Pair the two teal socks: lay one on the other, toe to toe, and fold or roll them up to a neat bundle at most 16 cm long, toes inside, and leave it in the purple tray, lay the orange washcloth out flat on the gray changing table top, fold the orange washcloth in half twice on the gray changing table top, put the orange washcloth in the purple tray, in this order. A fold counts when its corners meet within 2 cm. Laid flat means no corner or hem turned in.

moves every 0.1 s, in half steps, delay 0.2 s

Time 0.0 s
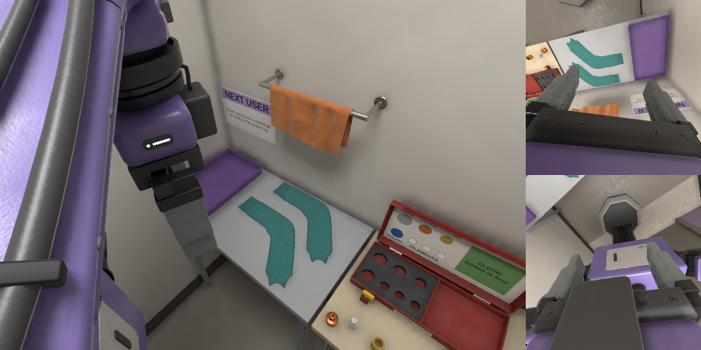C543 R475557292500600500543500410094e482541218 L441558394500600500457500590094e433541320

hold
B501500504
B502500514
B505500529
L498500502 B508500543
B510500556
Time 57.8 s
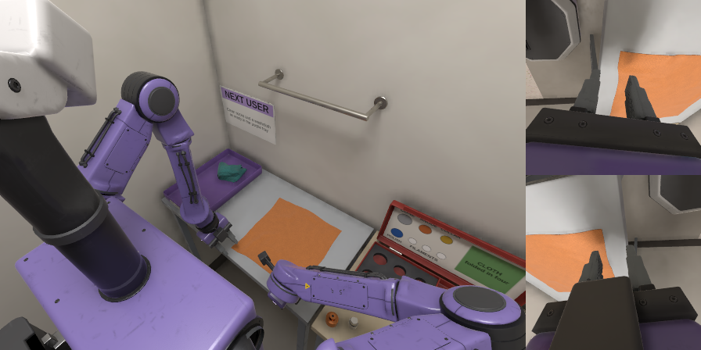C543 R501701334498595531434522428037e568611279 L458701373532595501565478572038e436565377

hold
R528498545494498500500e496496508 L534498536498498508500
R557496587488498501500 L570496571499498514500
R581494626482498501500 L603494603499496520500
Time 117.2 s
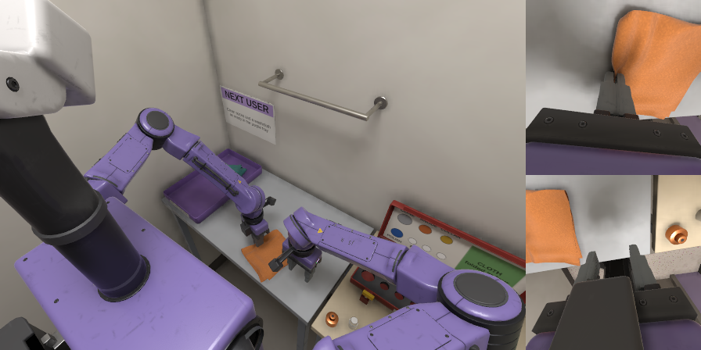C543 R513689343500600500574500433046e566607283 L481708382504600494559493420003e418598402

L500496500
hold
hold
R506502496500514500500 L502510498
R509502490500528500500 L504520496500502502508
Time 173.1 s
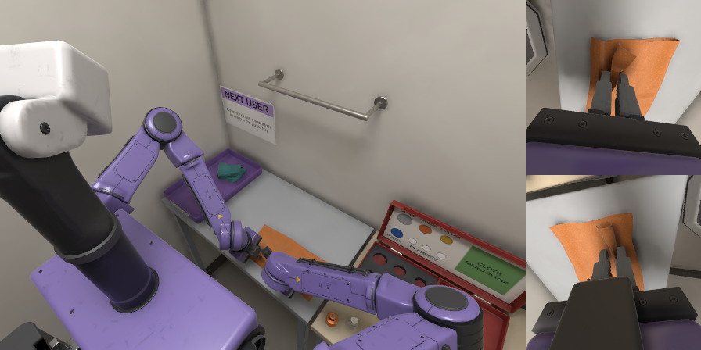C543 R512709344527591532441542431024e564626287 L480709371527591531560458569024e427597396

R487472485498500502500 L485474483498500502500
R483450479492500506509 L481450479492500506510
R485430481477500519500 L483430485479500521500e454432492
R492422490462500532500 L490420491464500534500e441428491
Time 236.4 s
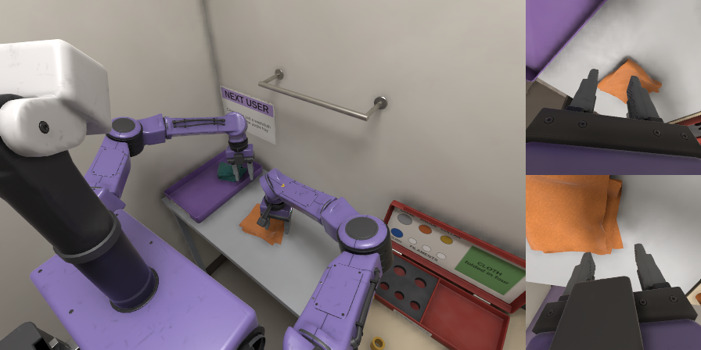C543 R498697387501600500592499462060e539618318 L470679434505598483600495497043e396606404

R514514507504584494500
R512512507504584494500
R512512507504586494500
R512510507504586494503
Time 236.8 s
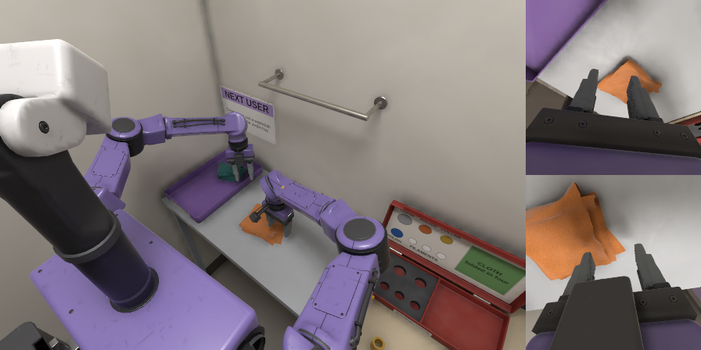C543 R501700389505600501562498422060e538619319 L470679434505598483600495497043e396606404

R512512507504586494500
R512512507504586494500
R514512507504586494500e490522505
R514512507504584494500
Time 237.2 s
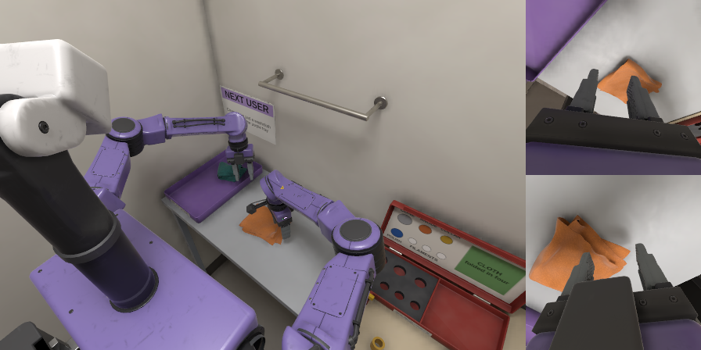C543 R503702390508600499520498402063e537621320 L470679434505598483600495497043e396606404

R514516507504584494500
R512522507504582494500
R510534505502566494500
R508544504502544496500
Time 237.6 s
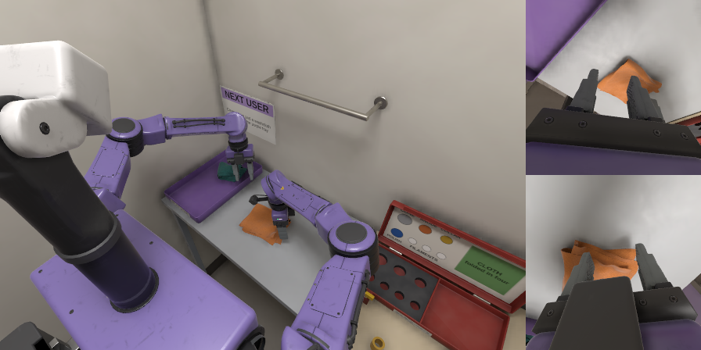C543 R505704391510599497480499402063e535625320 L470679434505598483600495497043e396606404

R504538502
hold
hold
R500502500500502500500
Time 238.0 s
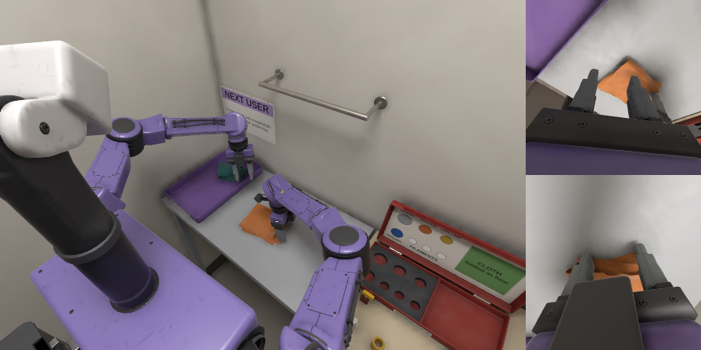C543 R506709391511599496462500408063e532629321 L470679434505598483600495497043e396606404

hold
hold
R500504498
R500510498502500500500
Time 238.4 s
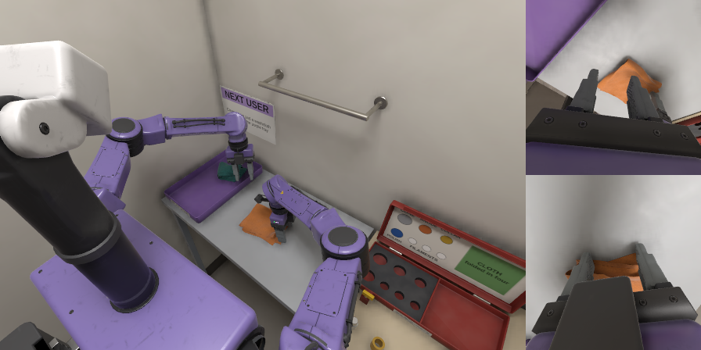C543 R506710391511599495461500408063e532629321 L470679434505598483600495497043e396606404

R500512498
R500512498
R498508498500504500500
R494506496500510500505
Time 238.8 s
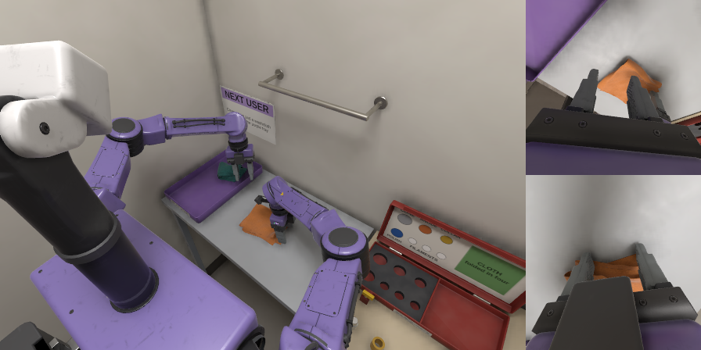C543 R506711391511599497461501408063e532630321 L470679434505598483600495497043e396606404

R492504494498512500500
R492504492498514500505
R492504492498514500500
R492504492498514500505
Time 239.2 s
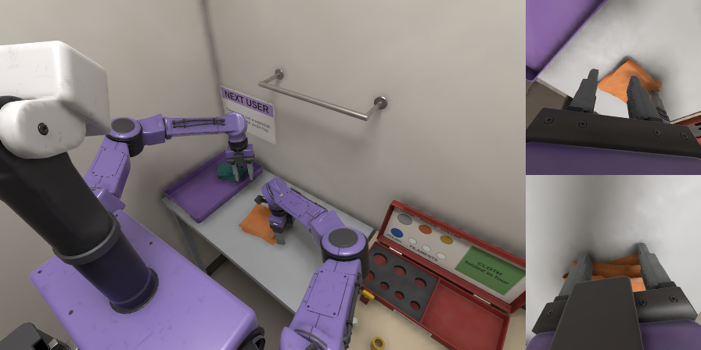C543 R505711391511599496455502411073e532630321 L470679434505598483600495497043e396606404

R492504492498514500500
R492504492498512500505
hold
R496504496498504500497
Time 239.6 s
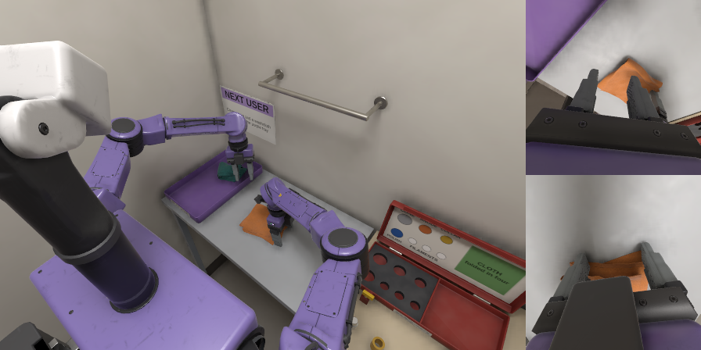C543 R503711390511599495449502414083e532630321 L470679434505598483600495497043e396606404

hold
hold
hold
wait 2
R500496498498500502503
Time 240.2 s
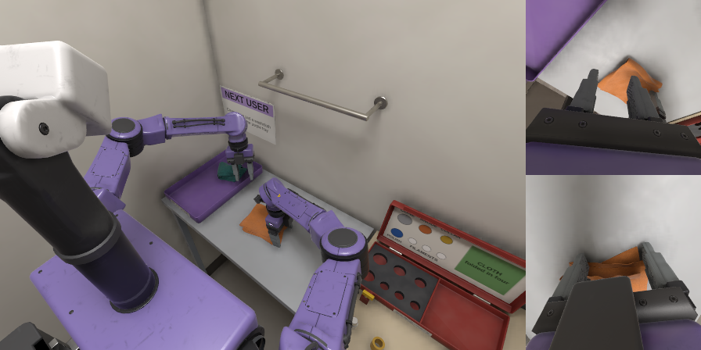C543 R503711390511599495448502415081e532630321 L470679434505598483600495497043e396606404

R502490500498498502490
R510488507500486500490
R517490513502476498490
R517496513504476498487
R510504507
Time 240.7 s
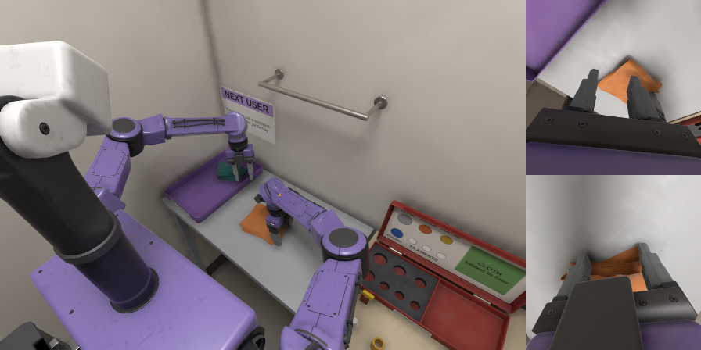C543 R504710390511599495451501413072e533629321 L470679434505598483600495497043e396606404

R504512504
R502516500
R500512500
hold
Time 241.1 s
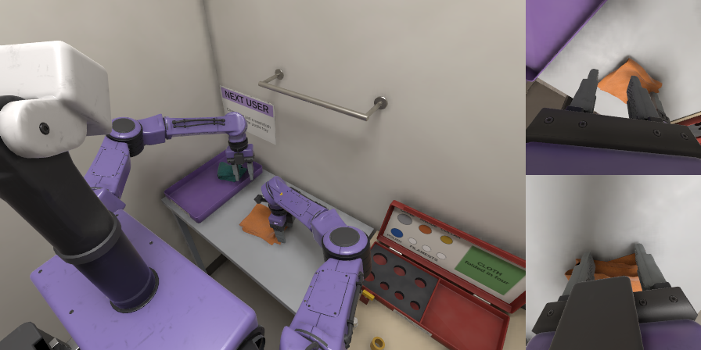C543 R505711391512599498459503409061e533629321 L470679434505598483600495497043e396606404

hold
hold
R498506498500504500500
R496506496500508500505
R494506494500512500500
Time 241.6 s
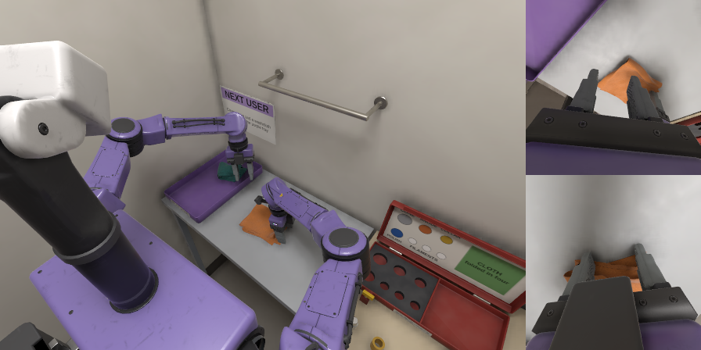C543 R505711391512599498459503409061e533630321 L470679434505598483600495497043e396606404

R492506494500512500509
R492506492500512500500
R492506492500510498505
R492506492500510498500
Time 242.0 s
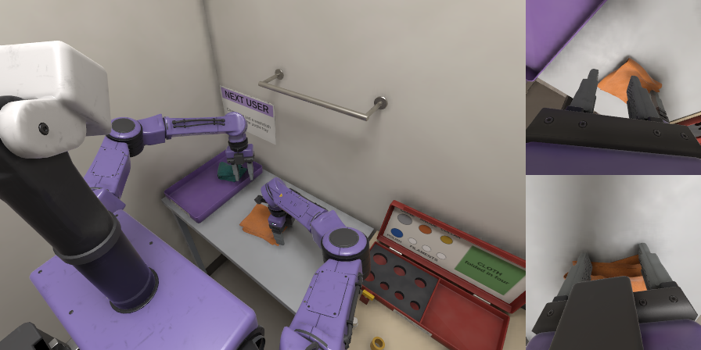C543 R505711391512599497454503411071e533630321 L470679434505598483600495497043e396606404

R492506492500510498505
hold
hold
hold
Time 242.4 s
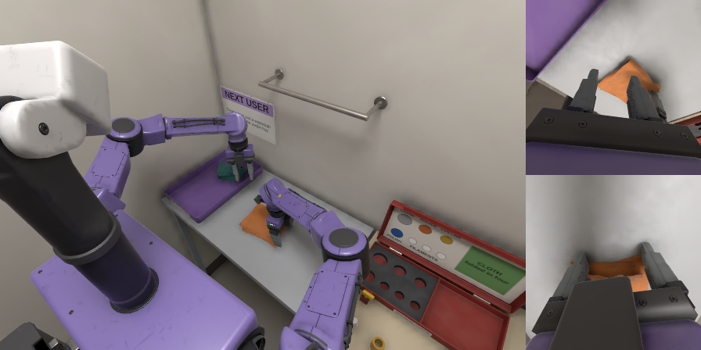C543 R503711390512599496449503414080e532630321 L470679434505598483600495497043e396606404

hold
R502498498
R504488496500496500500
R509470490500488502500
R515452483500474504500
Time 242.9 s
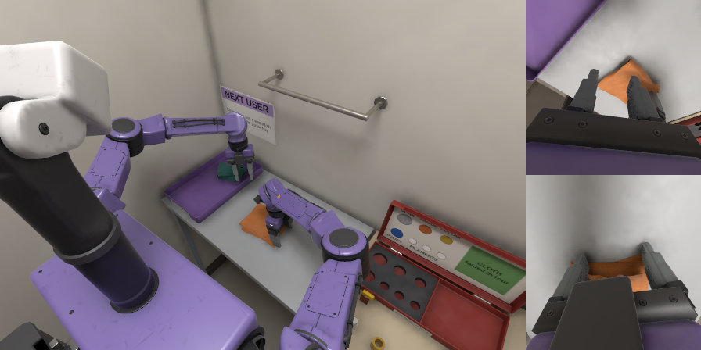C543 R503710389512599496449503414080e533630321 L470680434505598483600495497043e396606404

R511448481500456506500
R503452484501438510500
R493462486499426512500
R490468491499420514500
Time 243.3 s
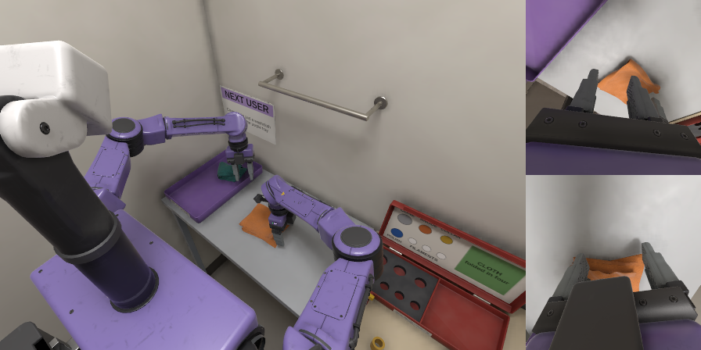C543 R505704387510600499466502406080e539624318 L470679434505598483600495497043e396606404

R488470491497418514500
R488472491499422514500e517488489
R492478492499442510500e515494487
hold
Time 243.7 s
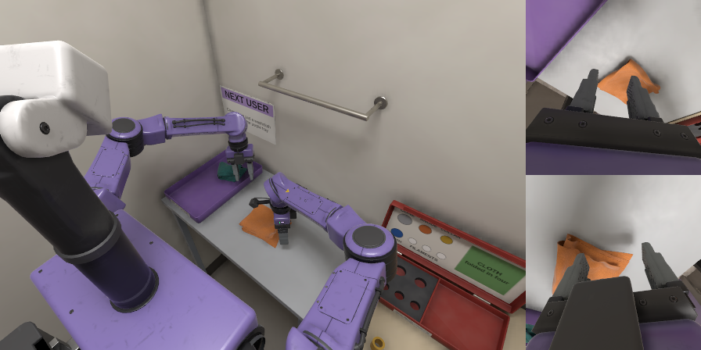C543 R503698385502600500513500401080e543621315 L470679434505598483600495497043e396606404

hold
hold
hold
hold
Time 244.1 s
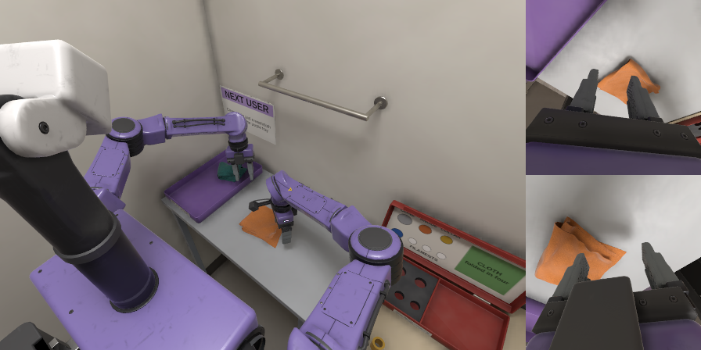C543 R502697385500600500523500403080e544621315 L470679434505598483600495497043e396606404

R476504499496474502500
R452508500494446506500
R432510501492422508500
R424512502492414508497
R422512502492410508500
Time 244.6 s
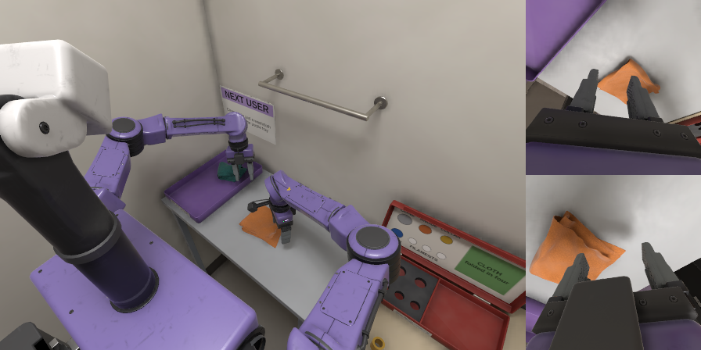C543 R499698385498600498538499407080e541621317 L470679434505598483600495497043e396606404

R424516502492414508500
R438530499494428508500
R456544500496448506500
R474540499498470504500
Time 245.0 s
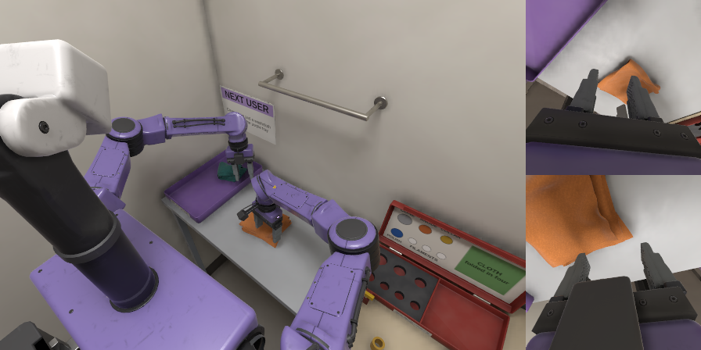C543 R487700385496600493576498435077e532622322 L470679434505598483600495497043e396606404

hold
R496510500
hold
hold
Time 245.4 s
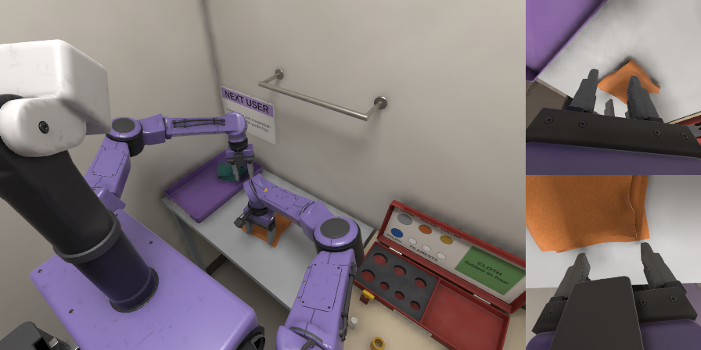C543 R482705385495599490586499449077e529625324 L470679434505598483600495497043e396606404

hold
R502516502498504502500
R502532506494506504500
R502538506494506506500
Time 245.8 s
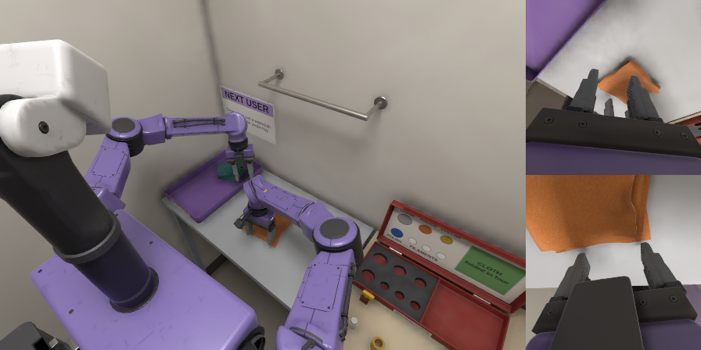C543 R482706385495599490586499449077e529625324 L470679434505598483600495497043e396606404

R500532504
R500520500
R500510500
hold
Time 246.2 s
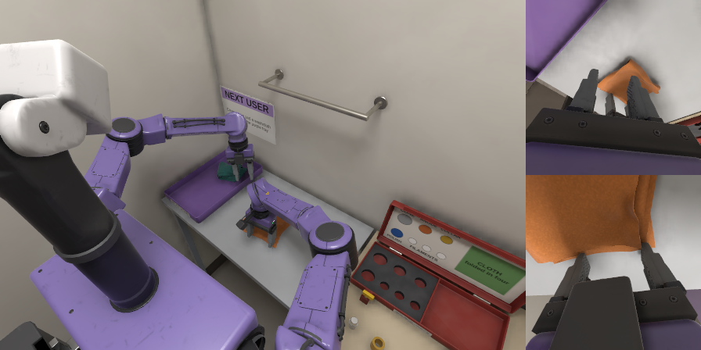C543 R483711386492599488585500447077e527629324 L470679434505598483600495497043e396606404

hold
hold
R502506498500502500500
R504506496500502500506
R504506496500504500500
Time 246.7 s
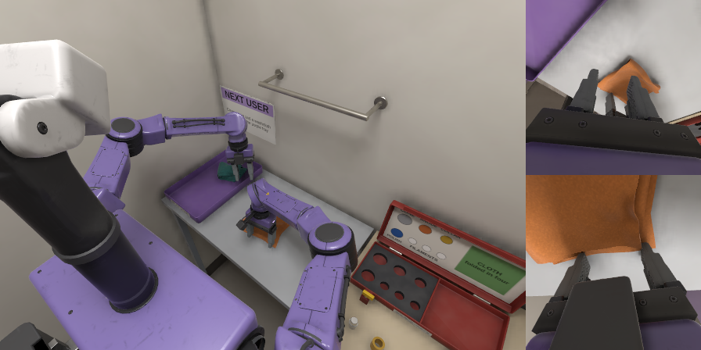C543 R483711386492599488585500447077e527629324 L470679434505598483600495497043e396606404

R506506494500504500509
R508506494
R508506494500502500505
R506506496498502500500
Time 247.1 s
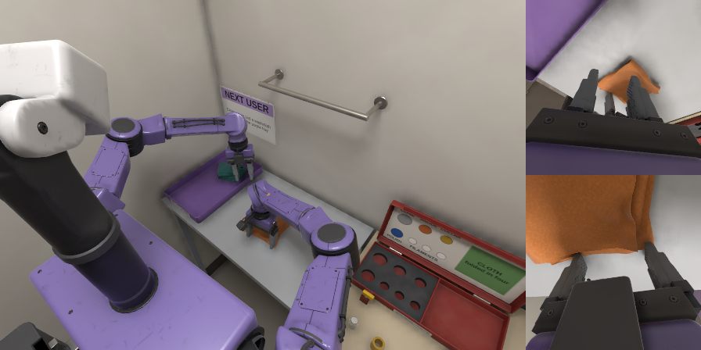C543 R483711385492599489584501445092e528629323 L470679434505598483600495497043e396606404

hold
hold
hold
R502496498
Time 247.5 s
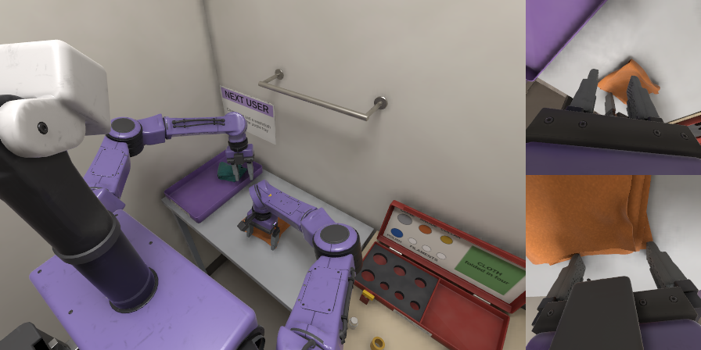C543 R484711385491599489583501445093e529629323 L469679434505598483600495497043e396606404

R502488498498500498490
R494486498498494496490
R484486501498488496490
R482494501498488496490
R488504501
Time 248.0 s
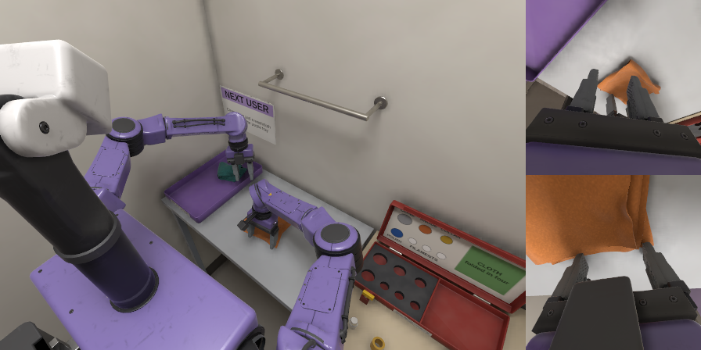C543 R483710385492599488584500446078e528628323 L470680434505598483600495497043e396606404

R494512500
R498518500
hold
hold
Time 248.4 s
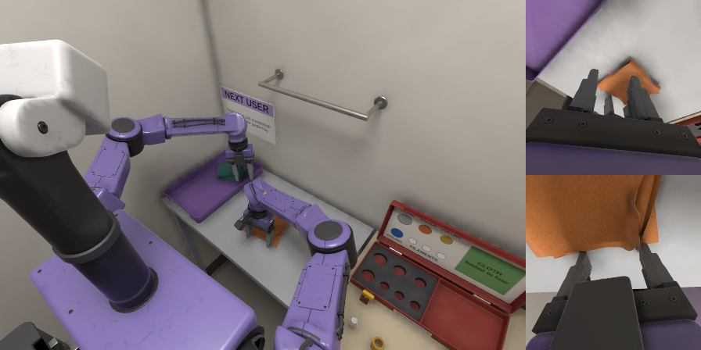C543 R481710385494599487586499449073e526628324 L470679434505598483600495497043e396606404

R500504500500500500503
R500504500500500500503
hold
R502504500500500500497
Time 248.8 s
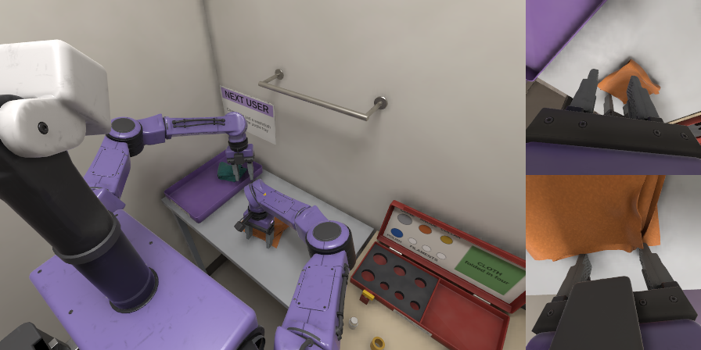C543 R481711385494599487586499449075e526629324 L470679434505598483600495497043e396606404

hold
hold
hold
hold
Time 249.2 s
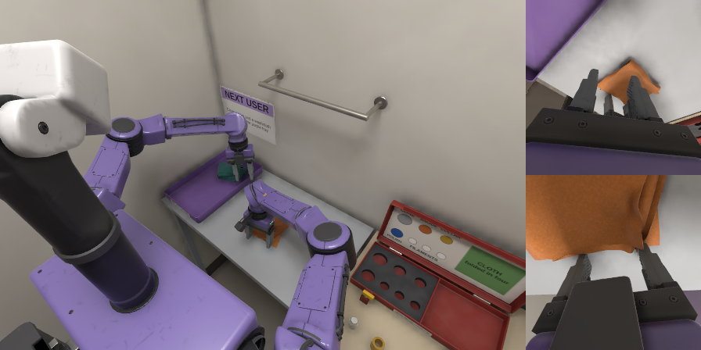C543 R481711385494599488586499450072e526629324 L470679434505598483600495497043e396606404

R504502498498502498500
R506502494498504496510
R510500492498506496500
R510498492498506498509
R508492494
R504482496500502500497
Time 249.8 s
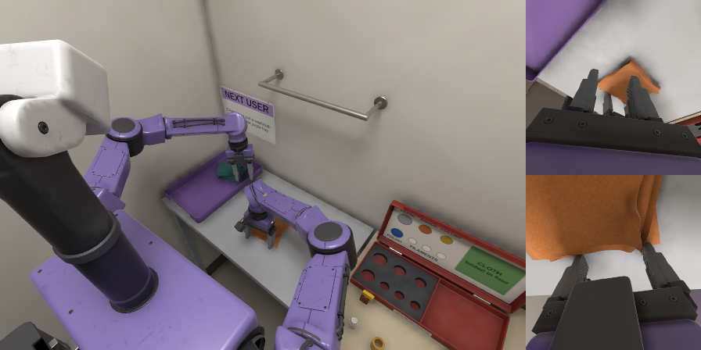C543 R482711384494599487585498448091e527628324 L470679434505598483600495497043e396606404

R502472498500502500490
R500464500
R500472500500500500510
R500482500
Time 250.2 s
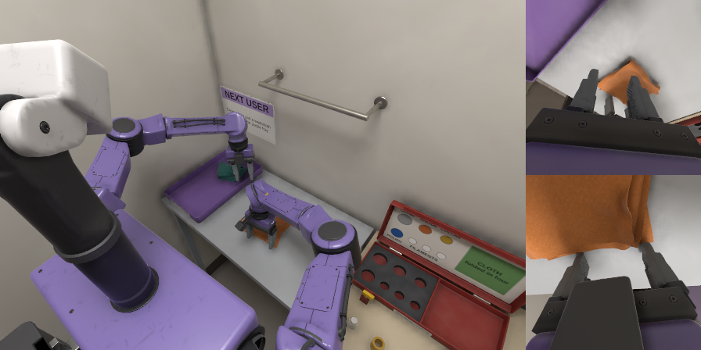C543 R483708384494599487584498446081e528626323 L470679434505598483600495497043e396606404

hold
hold
hold
hold
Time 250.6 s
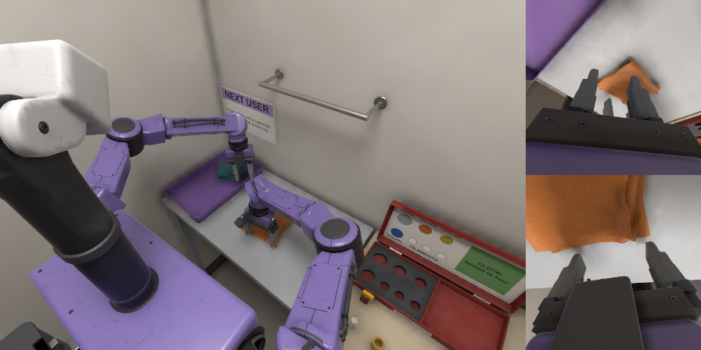C543 R483705384494599487585498447091e529625323 L470679434505598483600495497043e396606404

hold
R494502506500498500481
R489506511500494502500
R489510511
R492516506
R498522504
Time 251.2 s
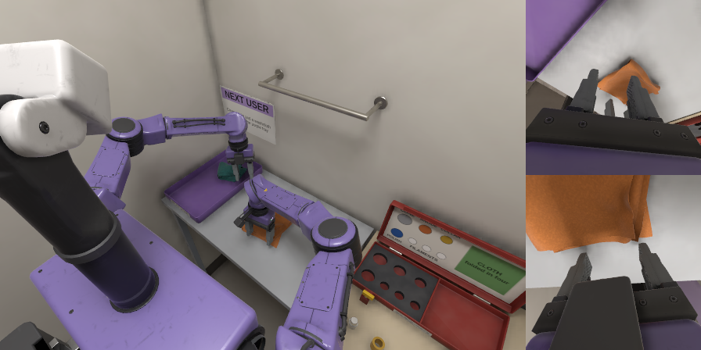C543 R481706385494599487586499449072e527625324 L470679434505598483600495497043e396606404

R500526502
R500526500
R500524500
R500516500
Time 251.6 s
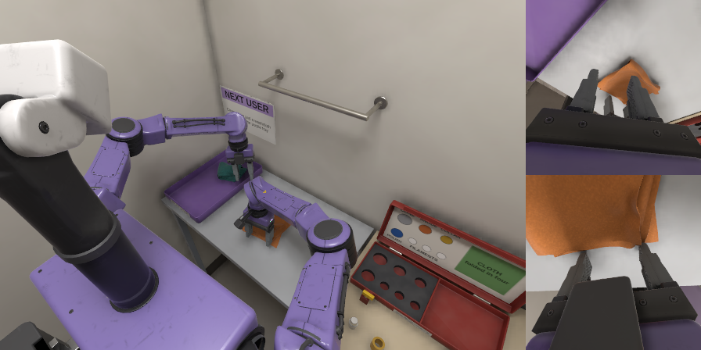C543 R481710385494599487586499449072e526628325 L470679434505598483600495497043e396606404

R500510500
hold
hold
hold
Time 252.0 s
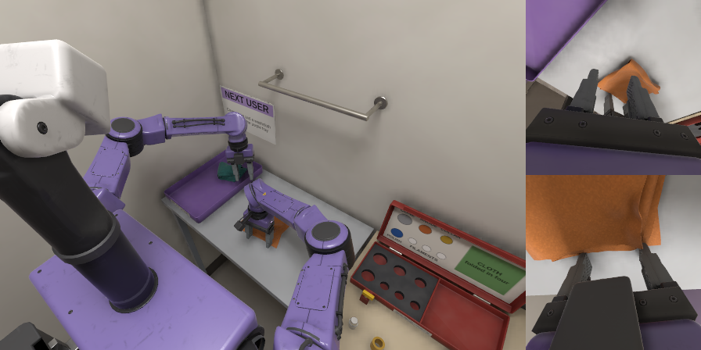C543 R481711385494599487586498449072e525628325 L470679434505598483600495497043e396606404

R502506498
R504506498500502502505
R506506496
R508506496500502502505
R508506494
R508506494500502500506
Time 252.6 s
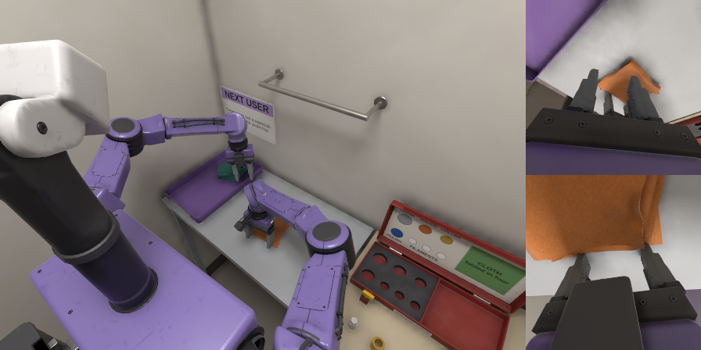C543 R482711385494599488586499448080e526628324 L469679434505598483600495497043e396606404

R508506494
R508506494500502502505
R506506496500502502500
hold
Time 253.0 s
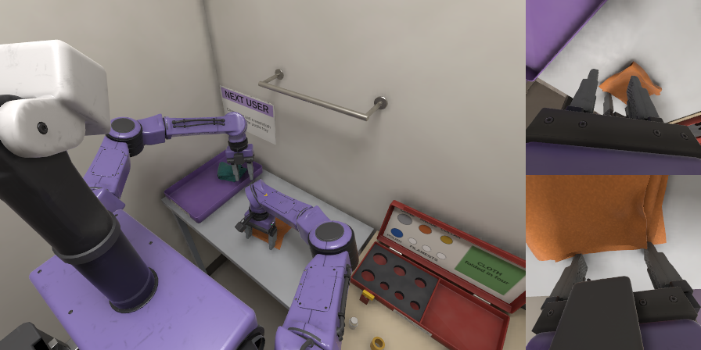C543 R483711384494599488585499448090e527628324 L469679434505598483600495497043e396606404

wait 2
R502496498
R502484498
R502468498
R498452502
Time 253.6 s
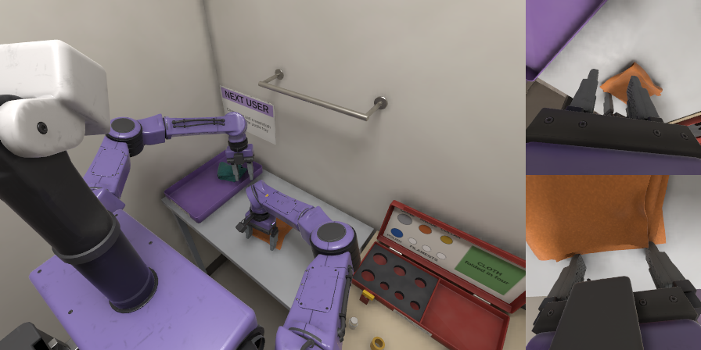C543 R483711384494599488585499447091e528628323 L470679434505598483600495497043e396606404

R481444515
R463448530498498498480
R463468528
R475488519
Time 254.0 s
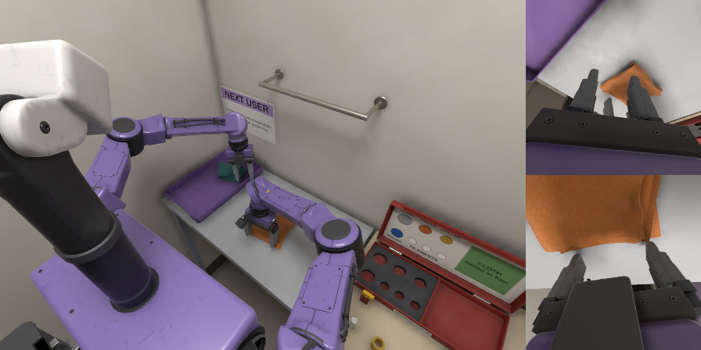C543 R481703386493599488585499447083e527624324 L470679434505598483600495497043e396606404

hold
hold
R502502500
hold
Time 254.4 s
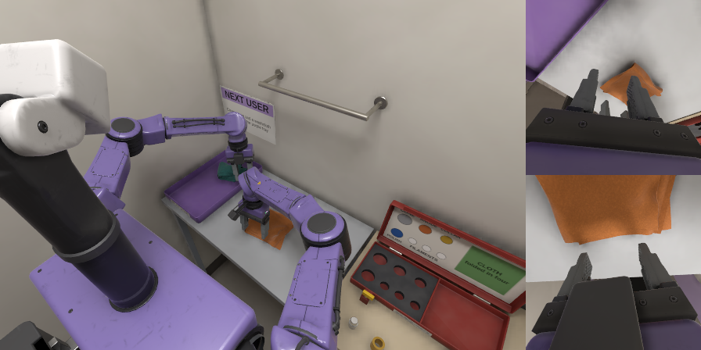C543 R478701388494599487585498448071e523623326 L469679434505598483600495497043e396606404

hold
hold
R500500500
hold
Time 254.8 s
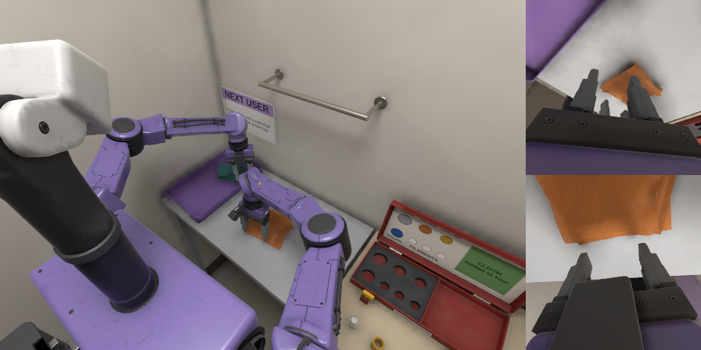C543 R478702388494599487585498448071e523623326 L470679434505598483600495497043e396606404

hold
hold
hold
hold
hold
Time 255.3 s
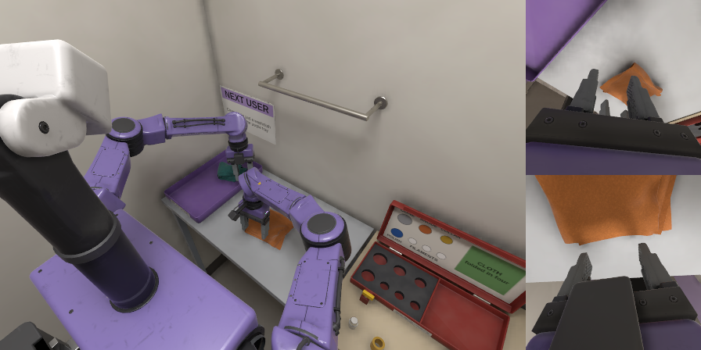C543 R478702388494599487585498448071e523623326 L470679434505598483600495497043e396606404

R507518490500498500500
R515536483500496498500
R517548483
R511548489
R506540496
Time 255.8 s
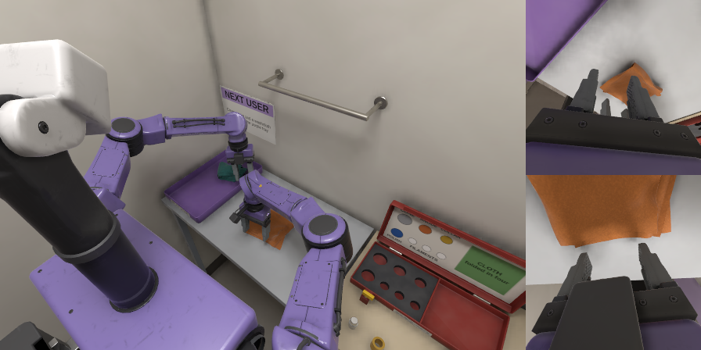C543 R480707386495599487586497449071e524625325 L470679434505598483600495497043e396606404

R502530498
R500518500
R500510500
hold
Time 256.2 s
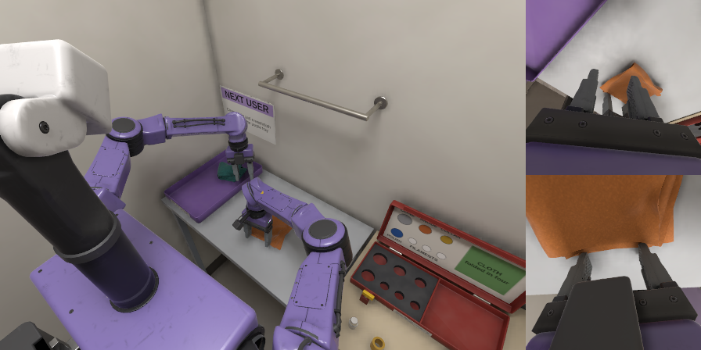C543 R480711386495599487586497449071e524628325 L470679434505598483600495497043e396606404

hold
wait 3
R502504498
R504504498498500500505
R506504496
